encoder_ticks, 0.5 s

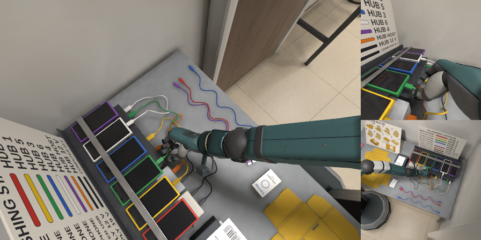R joints -38 73 67 -12 55, 644 503 137, 2 64 -77, 100 -4 -1, 6, tips 15 32 125, 16 61 125, 6 44 74. Torso joints 814. Base. Camera 538 502 719, 27 -16 -95, -64 -77 -5
1615,2884,2811,1906,2669,6,15,32,125,16,61,125,6,44,74,814,0,0,2048

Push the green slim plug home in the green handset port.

1610,2911,2781,1909,2669,6,15,32,124,15,62,125,6,44,74,815,0,0,2048
